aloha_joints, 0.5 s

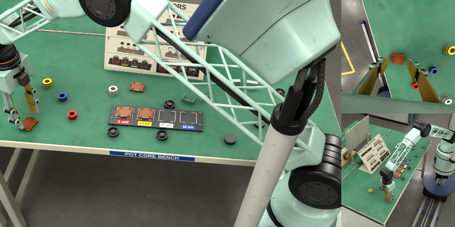R joints -50 55 72 -1 55 1, 642 733 55, -1 -2 -100, 77 -64 1, 70. Torso joints 53. Base. Camera -373 542 1065, 65 -22 -73, -28 -96 5
[-0.878, 0.958, 1.251, -0.009, 0.954, 0.010, 0.40, 0.053, 0.000, 0.000, 0.000]

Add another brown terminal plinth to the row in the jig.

[-0.876, 0.958, 1.265, -0.003, 0.923, 0.005, 0.40, 0.053, 0.000, 0.000, 0.000]
